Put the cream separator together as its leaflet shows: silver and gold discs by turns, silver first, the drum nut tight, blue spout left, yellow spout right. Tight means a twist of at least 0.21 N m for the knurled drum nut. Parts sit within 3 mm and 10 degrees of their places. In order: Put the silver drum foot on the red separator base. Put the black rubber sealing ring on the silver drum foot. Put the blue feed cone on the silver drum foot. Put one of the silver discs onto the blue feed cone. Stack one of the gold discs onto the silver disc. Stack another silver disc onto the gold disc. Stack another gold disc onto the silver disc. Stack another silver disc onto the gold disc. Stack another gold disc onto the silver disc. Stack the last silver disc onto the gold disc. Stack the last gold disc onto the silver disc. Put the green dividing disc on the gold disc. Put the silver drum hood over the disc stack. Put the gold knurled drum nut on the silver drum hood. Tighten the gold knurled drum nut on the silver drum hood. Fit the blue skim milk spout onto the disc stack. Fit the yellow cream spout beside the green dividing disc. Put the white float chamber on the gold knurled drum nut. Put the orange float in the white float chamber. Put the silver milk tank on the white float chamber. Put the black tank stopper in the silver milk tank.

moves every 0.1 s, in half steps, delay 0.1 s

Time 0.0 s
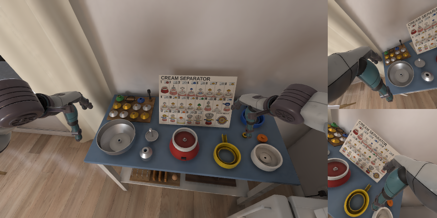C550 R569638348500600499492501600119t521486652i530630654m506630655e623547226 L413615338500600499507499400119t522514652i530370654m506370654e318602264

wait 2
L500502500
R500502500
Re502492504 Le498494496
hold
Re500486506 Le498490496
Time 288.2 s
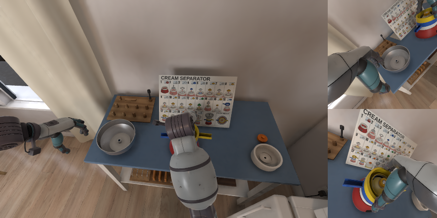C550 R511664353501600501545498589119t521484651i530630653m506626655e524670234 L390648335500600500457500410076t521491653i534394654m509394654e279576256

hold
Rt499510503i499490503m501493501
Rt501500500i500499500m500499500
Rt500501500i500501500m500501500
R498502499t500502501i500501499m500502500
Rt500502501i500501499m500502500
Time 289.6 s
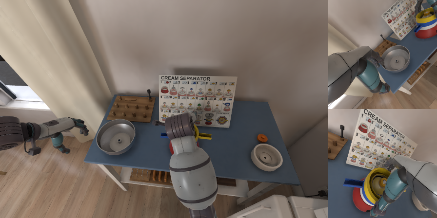C550 R510665353501600501545498589119t521474646i530644644m506639649e524670234 L390648335500600500457500410076t521491653i534394654m509394654e279576256

Rt500502500i500496503
R500498500
hold
hold
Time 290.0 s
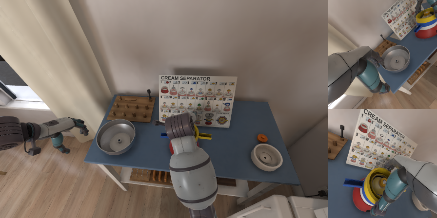C550 R510664353501600501545498589119t521476646i530640648m506640649e524670234 L390648335500600500457500410076t521491653i534394654m509394654e279576256

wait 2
R500498500
R500492500
R500480500
R508468499
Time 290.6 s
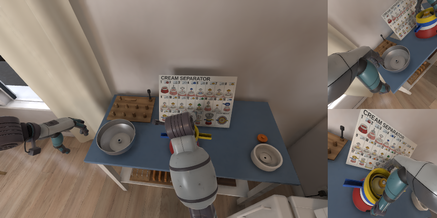C550 R510662353501600501545498589119t521476646i530639648m506640649e524670235 L390648335500600500457500410076t521491653i534394654m509394654e279576256

R522460496
R546472490
R574498482500502500500
R592518477
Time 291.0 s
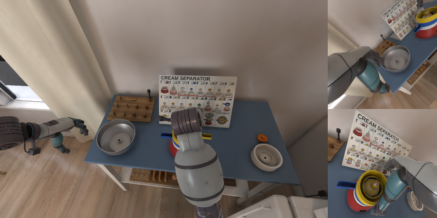C550 R520657351501600501545498589119t521476646i530639648m506640649e529669235 L390648335500600499457500410076t521491653i534394654m509394654e279576256

R598524476500502500500
R598522476500502500500
R598522476
R598524476500502500500
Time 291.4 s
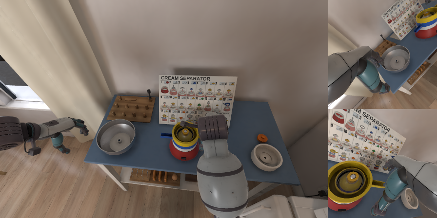C550 R541662347501600501546499589119t521476646i530639648m506640649e537667225 L390648335500600500457500410076t521491653i534394654m509394654e279576256

R598524476500504500500
R599522475
R599522475
R598522476500502500500
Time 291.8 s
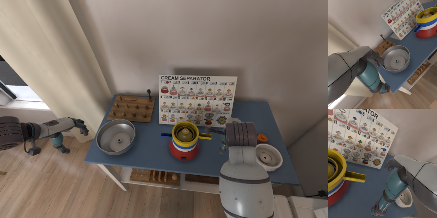C550 R563667342501600501548499588119t521476646i530639648m506640649e544664216 L390648335500600500457500410076t521491653i534394654m509394654e279576256

R598522476
R596522475
R596522475501504498500
R598522476
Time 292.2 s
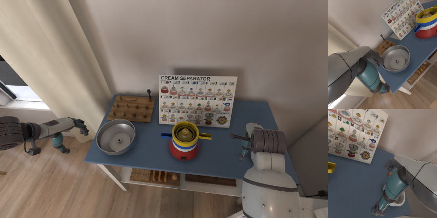C550 R581671338500600501548499587119t521476646i530639648m506640649e549661211 L390648335500600500457500410076t521491653i534394654m509394654e279576256

R598524476
R595524476500502500500
R588524478
R567526484
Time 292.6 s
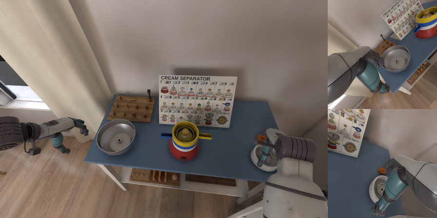C550 R602676334500600501550500587119t521476646i530639648m506640649e555657207 L390648335500600500457500410076t521491653i534394654m509394654e279576256

R540528490
R518524495
hold
hold
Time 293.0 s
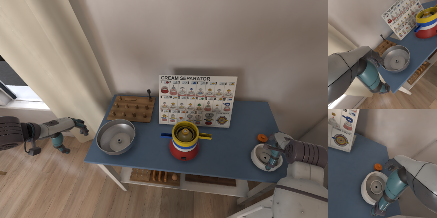C550 R610682332500600501550499586119t521476646i530639648m506640649e557656206 L390648335500600500457500410076t521491653i534394654m509394654e279576256

hold
hold
hold
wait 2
R499512502
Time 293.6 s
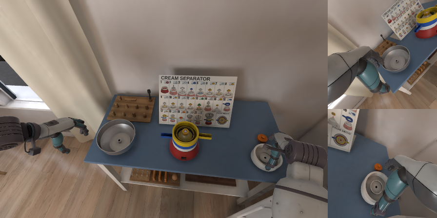C550 R610682332500600501550499586119t521476646i530639648m506640649e557656206 L390648335500600500457500410076t521491653i534394654m509394654e279576256

R499524502
R500536500
R502540501
R499538502
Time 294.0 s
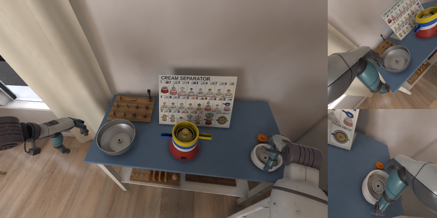C550 R610687332500600501550499586119t521476646i530639648m506640649e556657205 L390648335500600500457500410076t521491653i534394654m509394654e279576256

R500528500
R500516500
hold
hold
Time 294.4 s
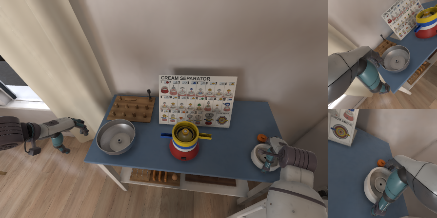C550 R610692332500600501550499586119t521476646i530639648m506640649e554658205 L390648335500600500457500410076t521491653i534394654m509394654e279576256

hold
Rt500502501i500497502m500496502
Rt500504502i500495503m500495503
Rt500504502i500495503m500495503
Rt500503502i500495503m500495503
Rt500503502i500495503m500495502
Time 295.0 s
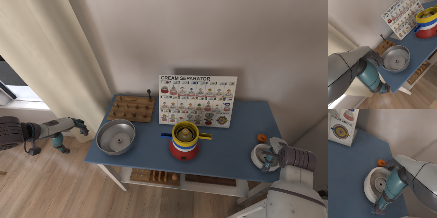C550 R610692332500600501550499586119t521479648i530635651m506635652e554658205 L390648335500600500457500410076t521491653i534394654m509394654e279576256

Rt500503502i500494503m500495502
Rt500504502i500499500m500495501
Rt500501501
Rt500499500m500495500
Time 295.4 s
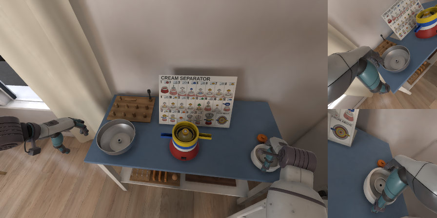C550 R610692332500600501550499586119t521482650i530632653m506628655e554658205 L390648335500600500457500410076t521491653i534394654m509394654e279576256

Rm499500500
Rt500512503i500494502m500498500
Rt501523506i500488504m500494501
Rt501530505i499483504m500490501
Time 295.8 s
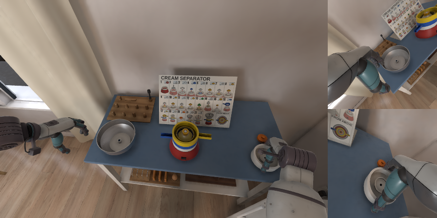C550 R610692332500600501550499586119t521485651i530630653m506628654e554658205 L390648335500600500457500410076t521491653i534394654m509394654e279576256

Rt500527505
Rt500530506i499479505m500484500
hold
Rt500531506
hold
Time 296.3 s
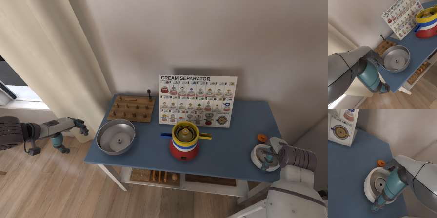C550 R610692332500600501550499586119t521484651i530629653m505627654e554658205 L390648335500600500457500410076t521491653i534394654m509394654e279576256

hold
R501488498
R500466500
R500432500
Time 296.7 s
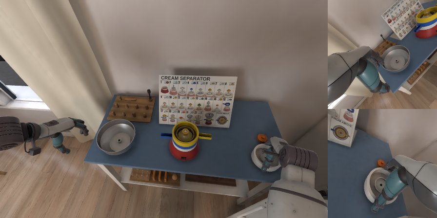C550 R610689332500600501550499586119t521484651i530629654m505627654e555657205 L390648335500600499457500410076t521491653i534394654m509394654e279576256

R500408500
R493394499
R483392498
R461404493500494500500
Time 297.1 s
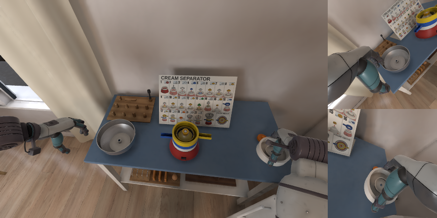C550 R608668332501600501550499586119t521484651i530629654m505627654e561654207 L390648335500600500457500410076t521491653i534394654m509394654e279576256

R437420487499484502500t499533506i499481504m502486500
R414448480497476500500
R399468481499470502500
R392482490499468502500
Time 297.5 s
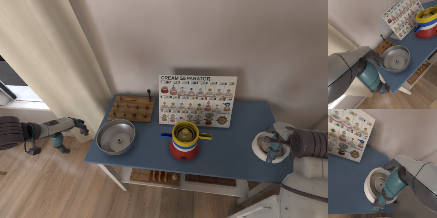C550 R591656328501600501536499593119t521484651i531628654m506627654e562652203 L390648335500600499457500410076t521491653i534394654m509394654e279576256

R391486500499470502500
R390488510497474503500
R389486515497476503500
R389486520500478503500
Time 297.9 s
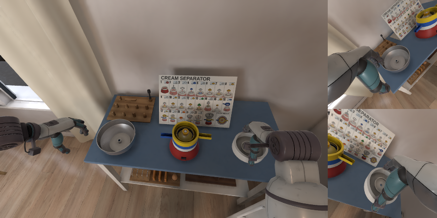C550 R568653328501600500517500599119t520484651i531628654m506627654e562652202 L390648335500600499457500410076t521491653i534394654m509394654e279576256

R391486525500478503500
R393484529500476503500e500506545
R393484531499476502500e500506555
R395486538499476502500e503506564
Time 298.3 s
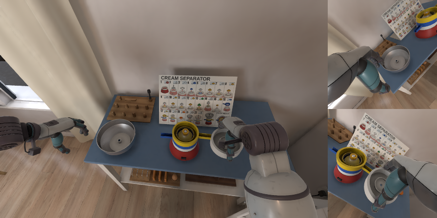C550 R544649333501600500500500600119t520484651i531628654m506627654e562653211 L390648335500600500457500410076t521491653i534394654m509394654e279575256

R397486543500474503500t501532506i498482504m501485501e504504572
R400488551500472503500e501502581
R405486558500470503500e499498589
R412486561500472503500e494496593
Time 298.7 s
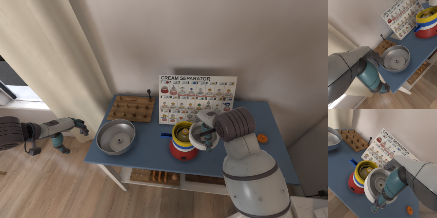C550 R523647343501600500480500598119t521484651i530629654m506627654e563653229 L390648335500600500457500410076t521491653i534394654m509394654e279575256

R422494559500476503500e487500585
R445506545500482503500e484504555
R468518525502490501500
R486512509502496501500
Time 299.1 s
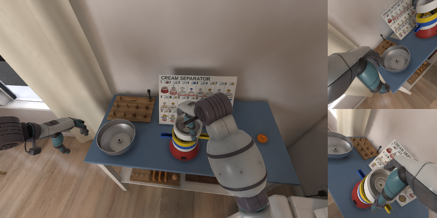C550 R510648352501600499467501594119t521484651i530629654m506627654e560653241 L390648335500600499457499410076t521491653i534394654m509394654e279576256

hold
hold
hold
hold
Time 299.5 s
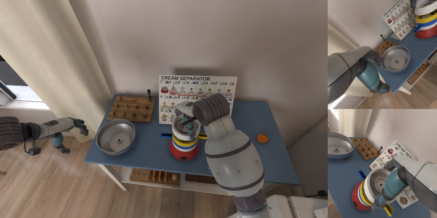C550 R510648352500600499467501594119t521484651i530629654m506627654e559654241 L390648335500600500457500410076t521491653i534394654m509394654e279576256

R500500500
hold
hold
R500500500497500503500
R500504500496500505500
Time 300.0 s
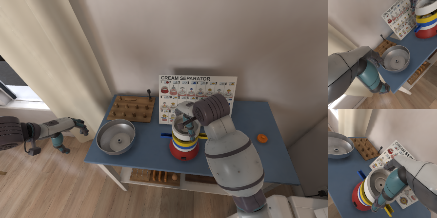C550 R510648352500600499467501594119t521484651i530629654m506627654e559654241 L390648335500600500457500410076t521491653i534394654m509394654e279576256

R500508500i497482504m502484501
R498514499499500502500
R498516499
R500516500
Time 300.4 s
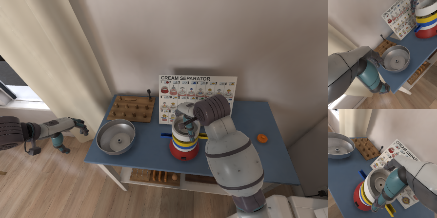C550 R510651352498600497467502594119t521484651i530629654m506627655e559654240 L390648335500600500457500410076t521491653i534394654m509394654e279576256

R500510500
hold
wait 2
R500502500
R500506500
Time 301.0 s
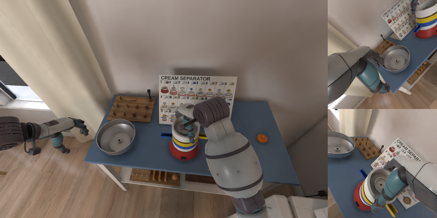C550 R510653352498600497467502594119t521484651i530629654m506627655e558655239 L390648335500600500457500410076t521491653i534394654m509394654e279576256

R500508500
R500508500t499531506
R500506500
R500506500
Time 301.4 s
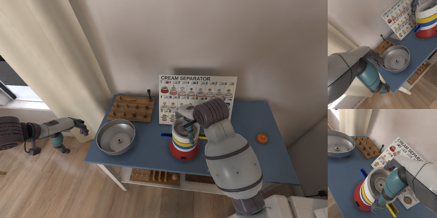C550 R510654352498600497467502594119t521484651i530629654m506627655e558655238 L390648335500600500457500410076t521491653i534394654m509394654e279576256

R500508500
R500510500
R500500500
R500498500
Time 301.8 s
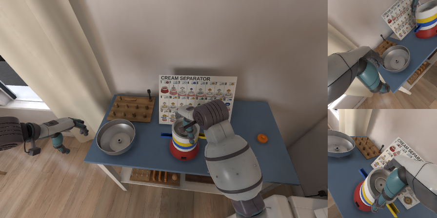C550 R510655352497600499467501594119t521484651i530629654m506627655e558655237 L390648335500600500457500410076t521491653i534394654m509394654e279576256

hold
hold
hold
hold
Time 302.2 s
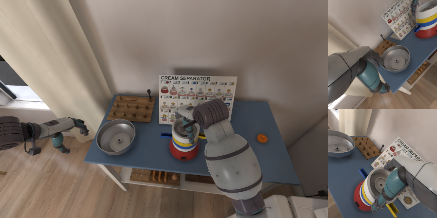C550 R509655352498600498467501594119t521484651i530629654m506627655e558655238 L390648335500600500457500410076t521491653i534394654m509394654e279576256

Rt499523506i499487504m502488501
Rt500508502i499496501m501496500
Rt501500500i500499500m500501500
Rt501500500i500502499
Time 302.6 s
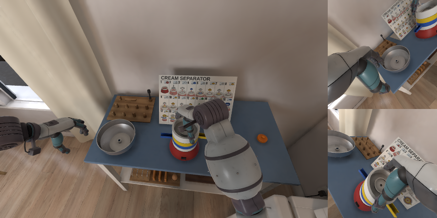C550 R509654352497600498467501594119t521481650i530630653m506626655e558655238 L390648335500600500457500410076t521491653i534394654m509394654e279576256

R501504498t500501500i500500499m500502500
Rt500501500i500502499m500502500
Rt499498498i500506497m500504499
Rt500495496i499503496m500509496
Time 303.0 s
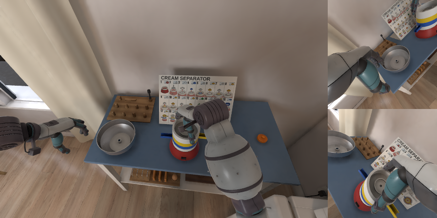C550 R510654352497600498467501594119t521480649i530631653m506629655e558655238 L390648335500600500457500410076t521491653i534394654m509394654e279576256

Rt500494495i500512491m500509495
Rt501499499i500510493
Ri500505498
Rt499503502i500498503
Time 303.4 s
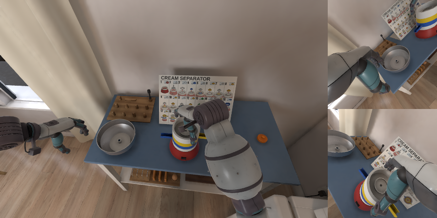C550 R510655352498600498467502594119t522476646i530641646m506638650e558655238 L390648335500600500457500410076t521491653i534394654m509394654e279576256

Rt500501501m500501500
Ri500498501
hold
R500498500
R500490500
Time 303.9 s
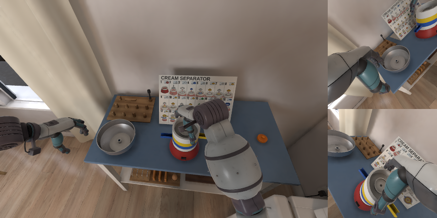C550 R510655352498600497467502594119t521478647i530638649m506639650e558655238 L390648335500600500457500410076t521491653i534394654m509394654e279576256

R500480500
R500468500
R500460500
R500464500
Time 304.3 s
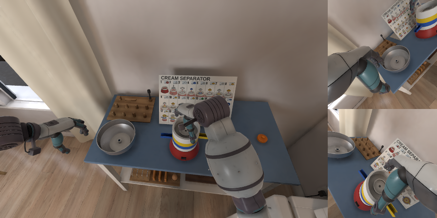C550 R510649352498600498467501594119t521478647i530638649m506639650e560653241 L390648335500600500457500410076t521491653i534394654m509394654e279576256

R499474502
R500486500 L500500500
hold
hold
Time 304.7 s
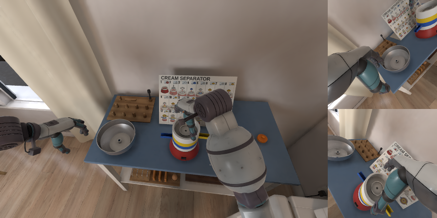C550 R510645352498600497467502594119t521478647i530638649m506639650e560652244 L390648335500600499457500410076t521491653i534394654m509394654e279576256

hold
Rm500499500
Rt500502501i498498502m500482501
Rt500505503i495495503m500445489
Rt500508504i493492504m502424458
Rm503444449
